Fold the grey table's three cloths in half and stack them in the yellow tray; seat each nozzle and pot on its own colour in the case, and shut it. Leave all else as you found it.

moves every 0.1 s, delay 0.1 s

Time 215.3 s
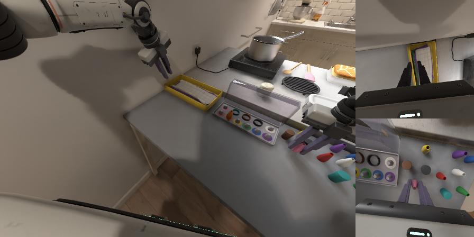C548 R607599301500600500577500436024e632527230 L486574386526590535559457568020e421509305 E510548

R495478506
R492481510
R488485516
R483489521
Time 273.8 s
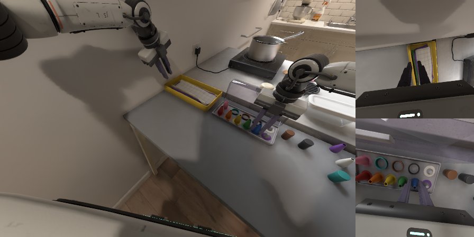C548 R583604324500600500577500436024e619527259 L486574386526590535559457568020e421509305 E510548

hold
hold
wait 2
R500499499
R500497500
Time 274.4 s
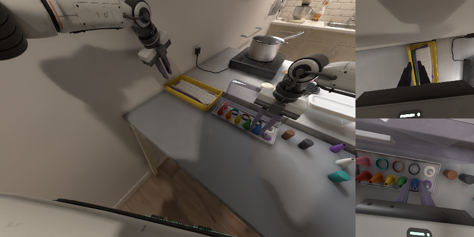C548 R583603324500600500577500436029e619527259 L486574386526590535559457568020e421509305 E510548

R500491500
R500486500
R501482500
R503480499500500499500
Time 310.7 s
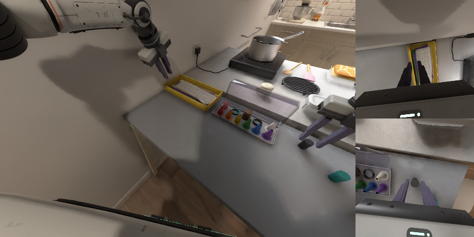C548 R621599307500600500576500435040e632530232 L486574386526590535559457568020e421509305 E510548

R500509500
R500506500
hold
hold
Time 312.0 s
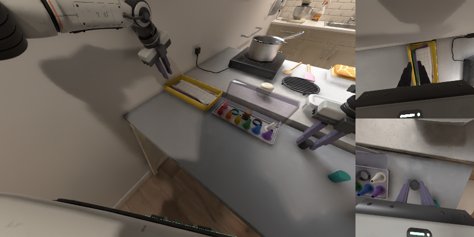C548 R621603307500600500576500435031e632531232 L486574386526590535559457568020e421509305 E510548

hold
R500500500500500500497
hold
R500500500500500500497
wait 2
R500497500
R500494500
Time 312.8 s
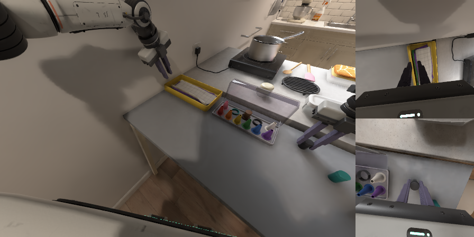C548 R621603307500600500576500435028e632531232 L486574386526590535559457568020e421509305 E510548

R500489500
R500484500
R499480501
R497478502499500501500
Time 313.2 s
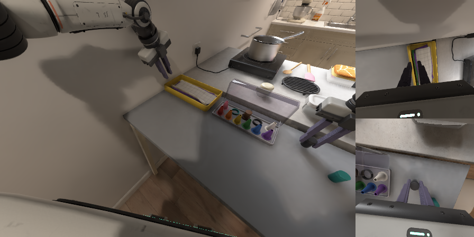C548 R621597307500600500576500435028e632529232 L486574386526590535559457568020e421509305 E510548

R493479505
R489482510
R484486516
R478490520
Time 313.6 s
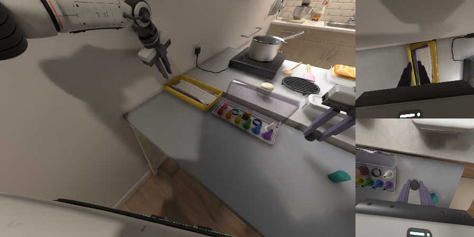C548 R618589310500600500576500436028e630527237 L486574386525590535559457568020e421509305 E510548

R473495524
R470498526e486492529
R469500528e484492530
R469500528
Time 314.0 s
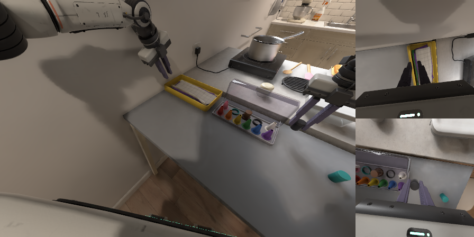C548 R606587320500600499576500435028e624523250 L486574386525590535559457568020e421509305 E510548

R470502526
R472504524
R477509520
R483512516
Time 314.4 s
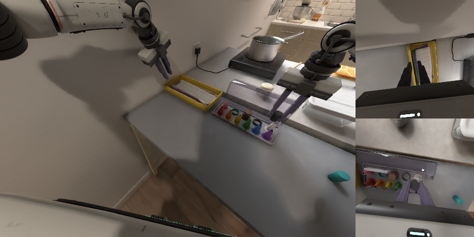C548 R593588331500600499576500436028e616524262 L486574386525590535559457568020e421509305 E510548

R490514510
R494515505
R498514502
R499512501
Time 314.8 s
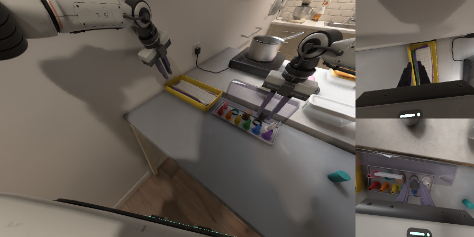C548 R589595335500600499576500435028e614526265 L486574386525590535559457568020e421509305 E510548

R500509500
R500505500
R500502500
hold
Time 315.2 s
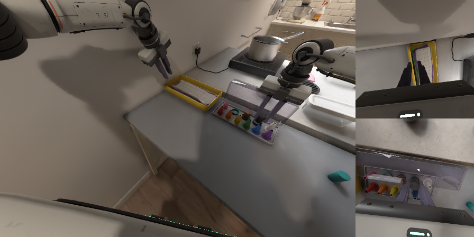C548 R589598335500600500576500435028e614527265 L486574386526590535559457568020e421509305 E510548

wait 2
R500501500
R500503500
R500504500
R500504500
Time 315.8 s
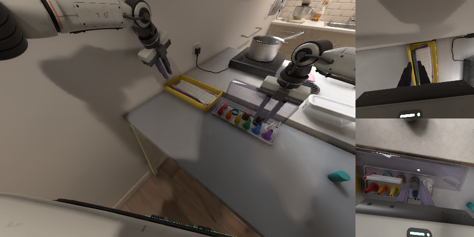C548 R589599335500600500576500435028e614528265 L486574386526590535559457568020e421509305 E510548

R500503500
R500503500
R500503500
R500503500
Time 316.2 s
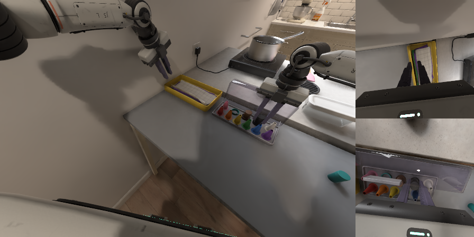C548 R589600335500600500576500435028e614529265 L486574386526590535559457568020e421509305 E510548

R500503500
R500503500
R500502500
R500503500
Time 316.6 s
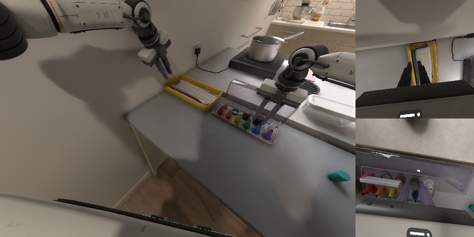C548 R589601336500600500576500435028e614529265 L486574386526590535559457568020e421509305 E510548

hold
hold
R500500500
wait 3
R500500500500500500505
hold
hold
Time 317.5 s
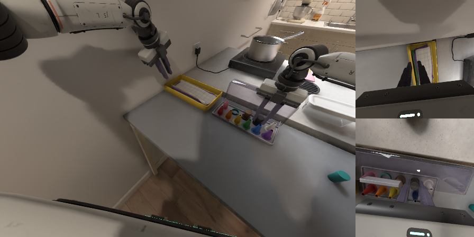C548 R589601335500600500576500435028e614529265 L486574386526590535559457568020e421509305 E510548

hold
hold
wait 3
R500499500
R500497500
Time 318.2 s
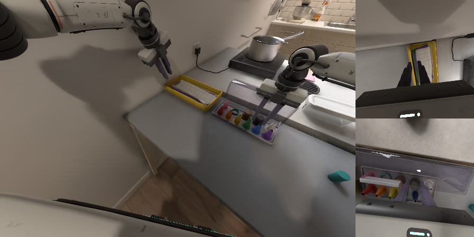C548 R589601335500600500576500435033e614529265 L486574386526590535559457568020e421509305 E510548

R500492500
R501486500
R502481498501500500500
R504480494
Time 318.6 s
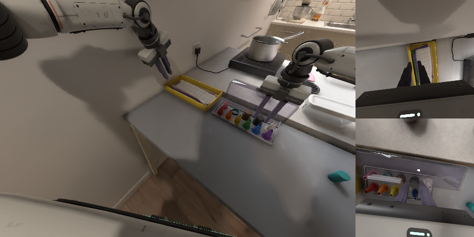C548 R589596335500600500576500435033e615527264 L486574386526590535559457568020e421509305 E510548

R508484487
R513488481500500499503
R518492473
R521495468
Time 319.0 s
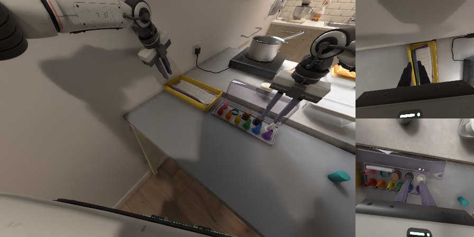C548 R594590327501600501576500436033e621525256 L486574386526590535559457568020e421509305 E510548

R523499464
R524500463499500501504
R525500462
R525500462
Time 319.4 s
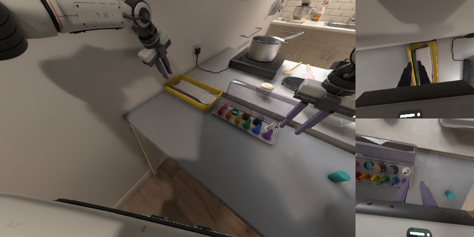C548 R605590311500600501576501435037e629527240 L486574386526590535559457568020e421509305 E510548

R525500462
R525500462499500500503
R525500462
R524501463
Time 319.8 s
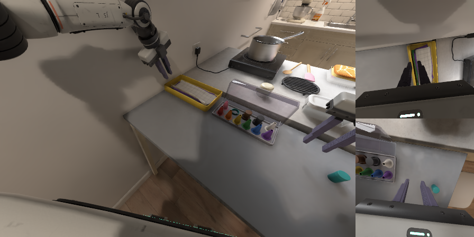C548 R616590294500600501576501436040e634531222 L486574386526590535559457568020e421509305 E510548

R522503465
R521505468
R517508475
R512510482
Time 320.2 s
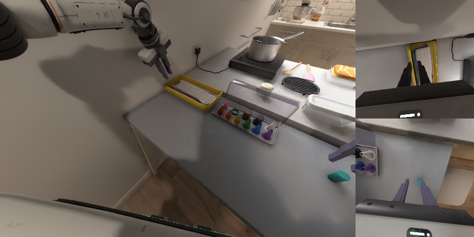C548 R625592281500600500577501436040e634535207 L486574386526590535559457568020e421509305 E510548

R507508488
R504506493
R502503497500500499500
hold
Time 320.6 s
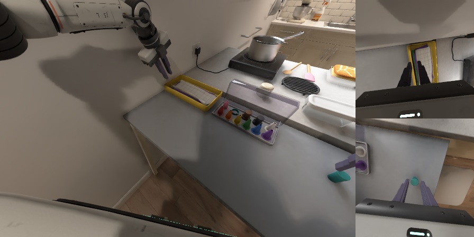C548 R627594277500600500577500436040e634536203 L486574386526590535559457568020e421509305 E510548

hold
R500502500
R500504500
R500508500
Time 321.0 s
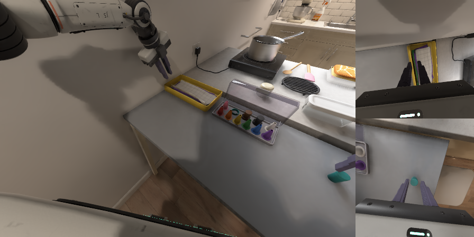C548 R627595277501600500577500436040e634536203 L486574386526590535559457568020e421509305 E510548

R499512500500500501500
R499515499
R500515499
R500512500
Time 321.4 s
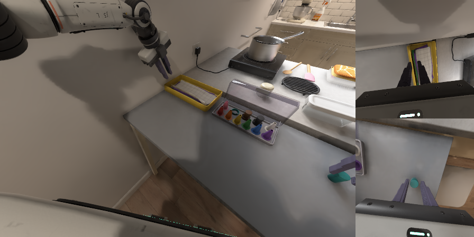C548 R627601277500600500577500436040e634537202 L486574386526590535559457568020e421509305 E510548

R500508500
hold
hold
R500500500500500500497
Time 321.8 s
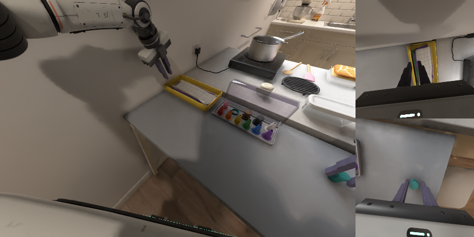C548 R627603277500600500577500436040e634537202 L486574386526590535559457568020e421509305 E510548

hold
hold
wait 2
R500500501500500500497
hold
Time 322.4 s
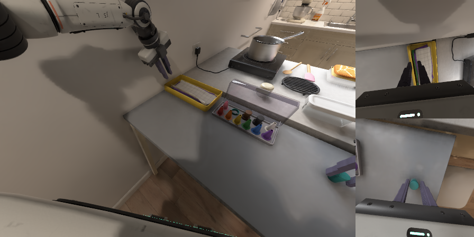C548 R627603277500600500577500436034e634537202 L486574386526590535559457568020e421509305 E510548

R500500500500500500497
hold
R500500500500500500497
hold
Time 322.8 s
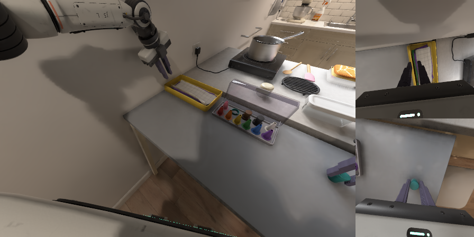C548 R627603277500600500577500436028e634537202 L486574386526590535559457568020e421509305 E510548

R500500500500500500497
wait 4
R500497500
R500494500
R500488500
R500483500
